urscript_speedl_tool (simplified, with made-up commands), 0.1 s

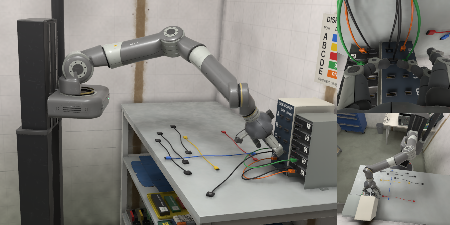R 419 519 1480, 60 76 24, -25 -10 96, 16, tips 0 -22 158, 30 94 176, 0 18 160, -30 95 177. Base. Camera 613, 1 26 97, 100 -5 0

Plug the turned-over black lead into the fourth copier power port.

speedl(in_tool([0.000, 0.000, 0.000, 0.00, 0.00, 0.00]), a=5)
rq_move(253)
set_thumb([0.000, 0.000, 0.000])
set_index([0.000, 0.000, 0.000])
set_middle([0.000, 0.000, 0.000])
set_ring([0.000, 0.000, 0.000])
set_base([0.000, 0.000, 0.00])
